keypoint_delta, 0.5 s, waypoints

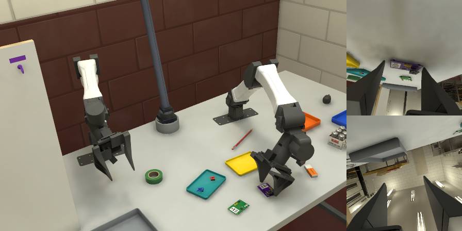R -211 759 987, 50 33 -80, 86 -7 50, 75. L 265 861 1006, -55 81 -23, 40 0 -92, 75. Camera 875, -3 49 87, 100 6 0

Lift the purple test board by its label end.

L494500496500498498502501498
